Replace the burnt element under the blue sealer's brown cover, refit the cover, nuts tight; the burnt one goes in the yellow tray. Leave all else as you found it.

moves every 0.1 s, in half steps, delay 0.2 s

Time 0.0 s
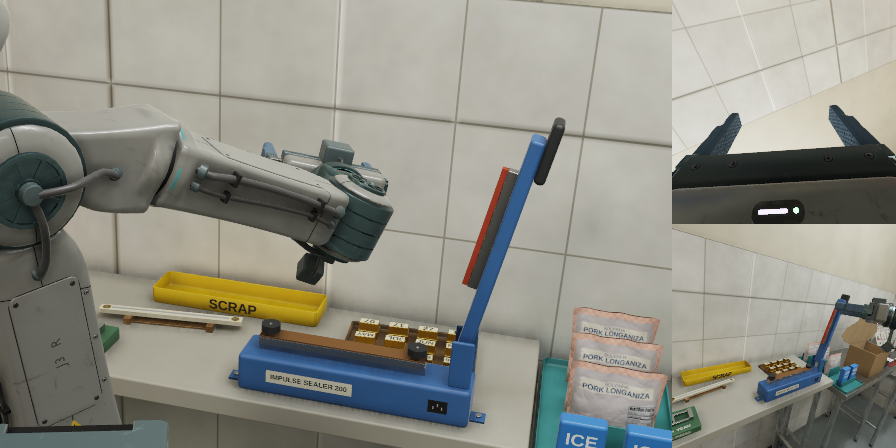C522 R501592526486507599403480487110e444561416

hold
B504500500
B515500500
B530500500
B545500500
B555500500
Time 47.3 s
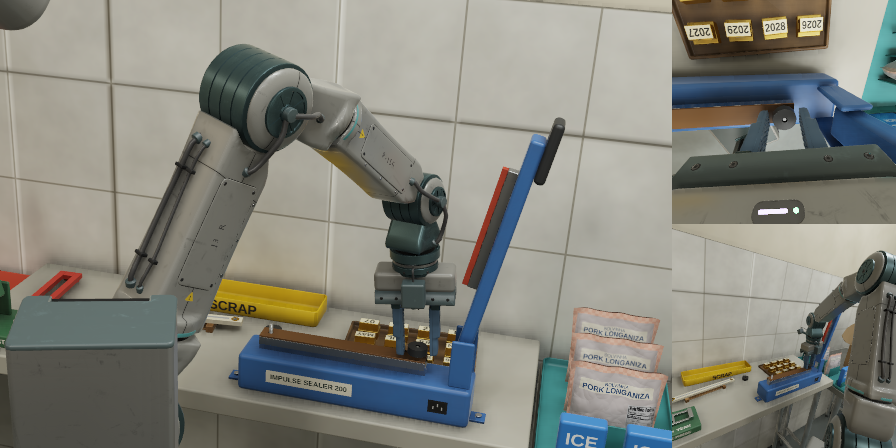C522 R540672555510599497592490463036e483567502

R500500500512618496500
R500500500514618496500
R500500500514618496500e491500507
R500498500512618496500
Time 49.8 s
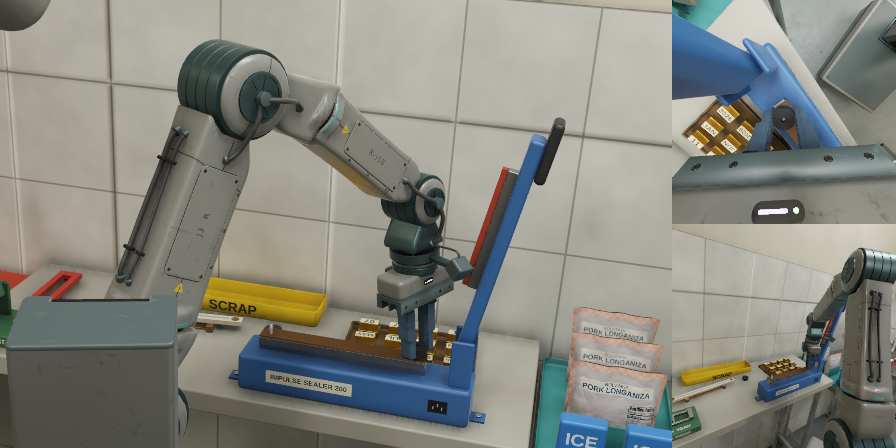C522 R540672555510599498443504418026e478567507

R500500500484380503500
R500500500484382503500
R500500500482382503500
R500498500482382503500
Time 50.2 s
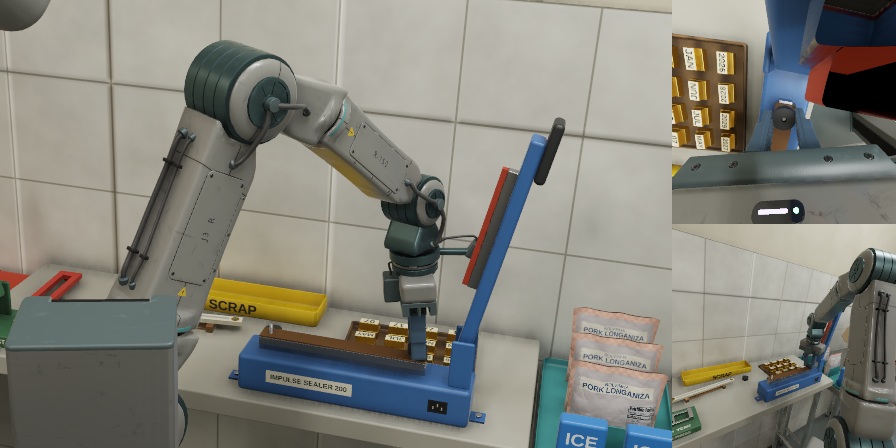C522 R540672555510599500522497402026e480567503

R500498500482380501500
R500498500484380499500e514502488
R500498500486380498500
R500500500486382500500
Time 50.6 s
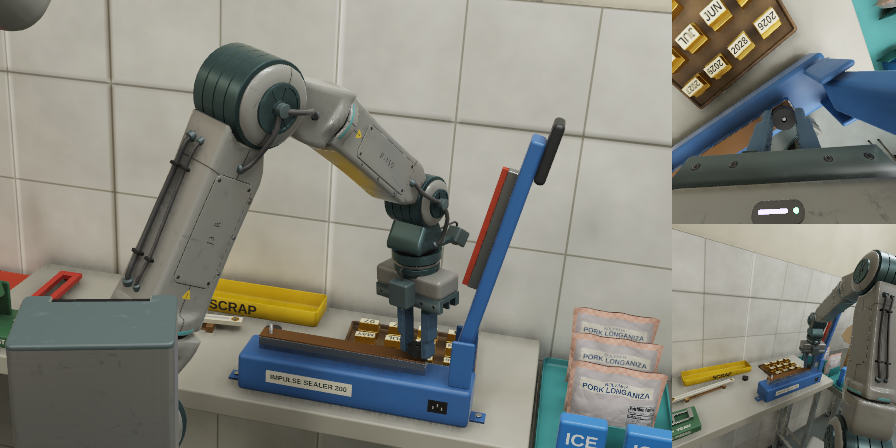C522 R540672555509600499586492450026e483567501

R500500500486382500500
R500500500486384500500
R498500500490404500500
R498500500492428501510
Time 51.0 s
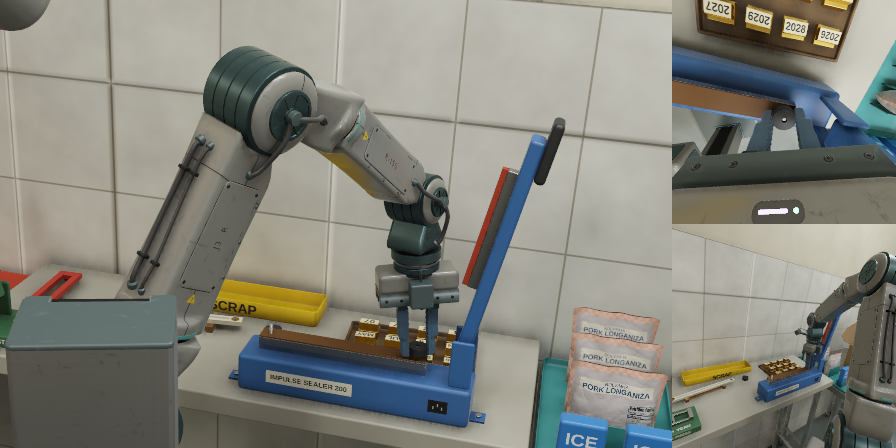C522 R540672555509600498595492530026e486568499

R498500500496460501500
hold
hold
R502500500500508500500
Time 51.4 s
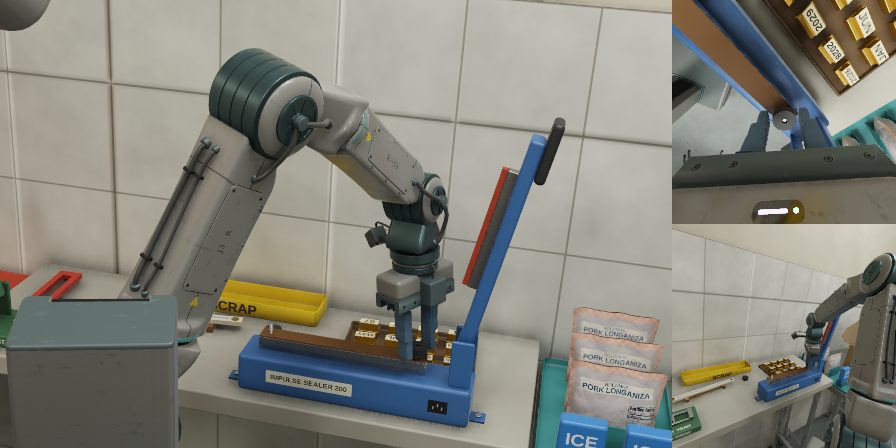C522 R540672555510599497574494567036e487568498

R500500500504546499500
R500500500510588496500
R500498500512614496500e487498510
R500498500514618496500
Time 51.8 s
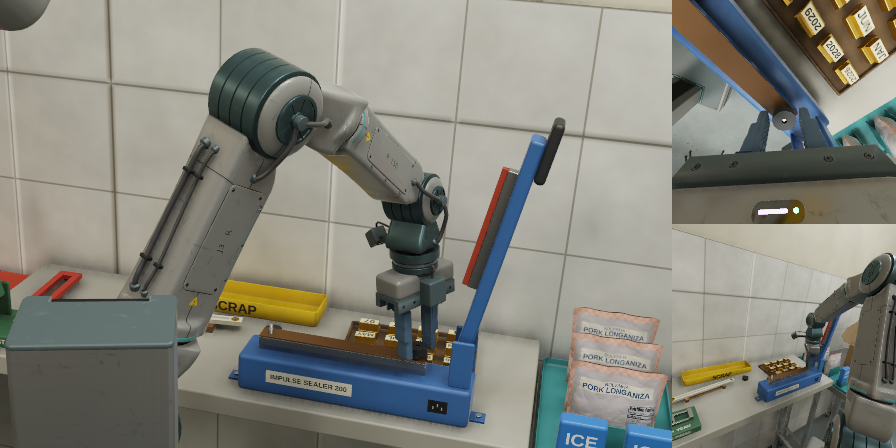C522 R540672555510599497585493552036e485568499

R500500500514618496500
R498500500512618496500
R498500500512618498500
R502500500512620498500
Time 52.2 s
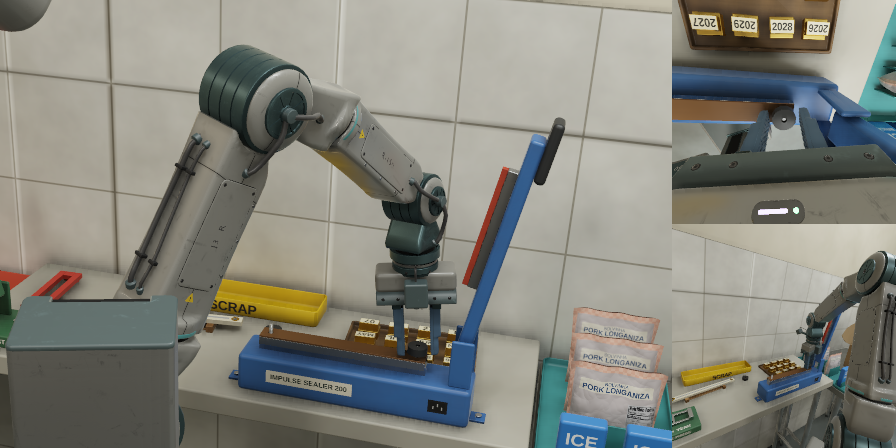C522 R540672555511599498596489473036e483567502

R500500500514620496500
R500500500512618496500e491498509
R500500500512618496500
R502500500512618496500
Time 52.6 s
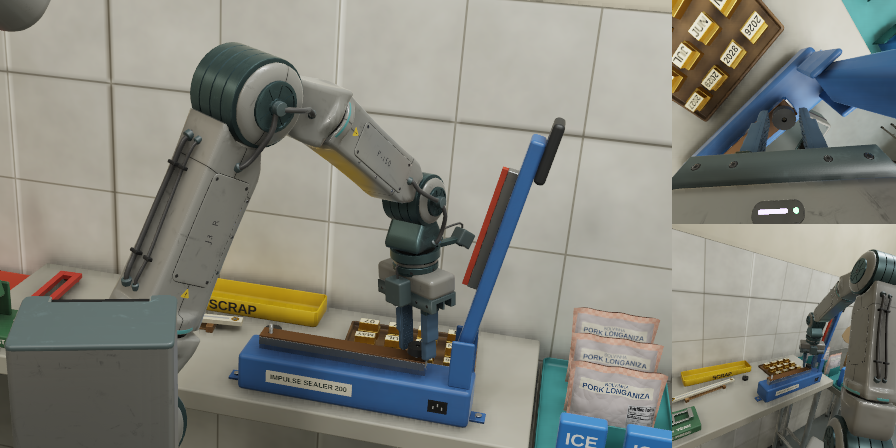C522 R540672555510599497544493410036e480567504

R500500500514618496500
R498498500514618496500
R500498500514618496500
R500500500512618496500
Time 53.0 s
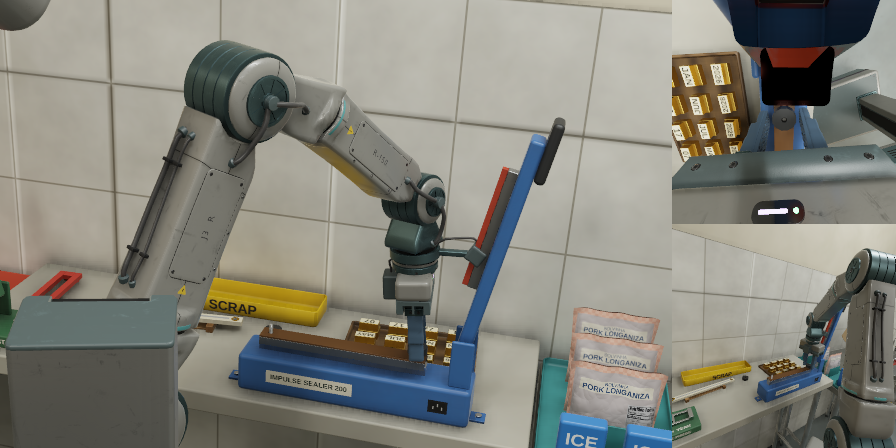C522 R540672555510599497465501406036e478567507

R500500500512618498500e493502509
R500500500512614498500
R500500500510596496500
R500500500508572497464
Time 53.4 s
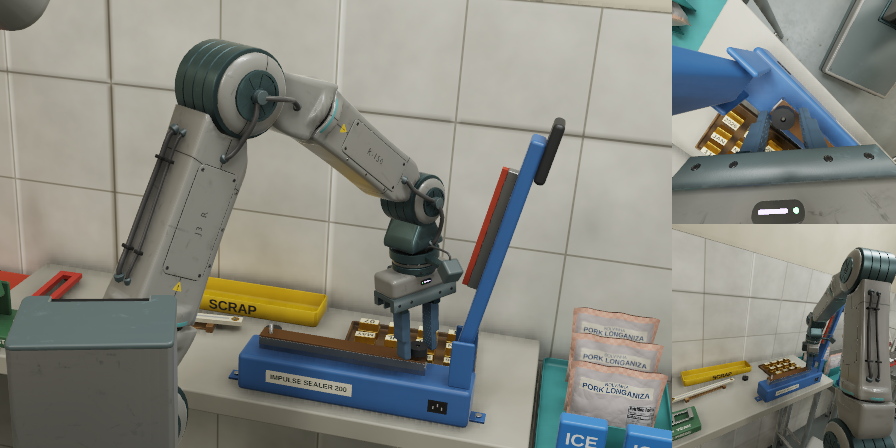C522 R540671555510599497408508462036e476567509

R500500500504540499500
hold
R500500500500502500500
R500500500500492498500
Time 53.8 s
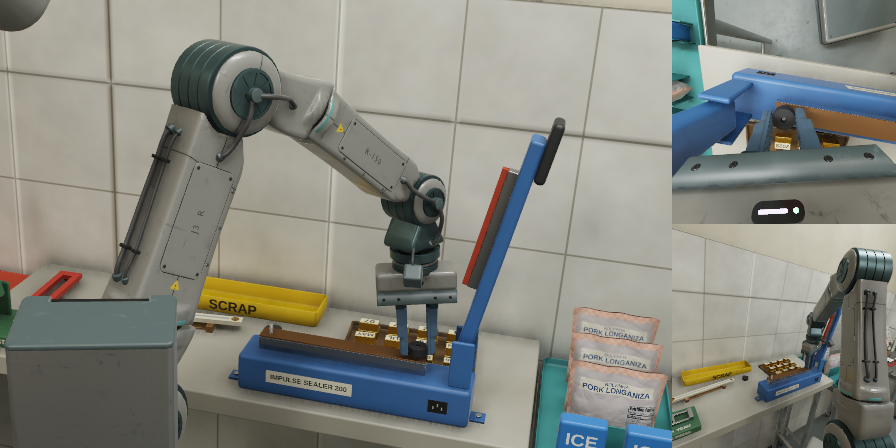C522 R540671555510600497401510505027e475567510

R500500500496454501500
R500500500490412502500
R500500500488386502500
R500500500488382504500
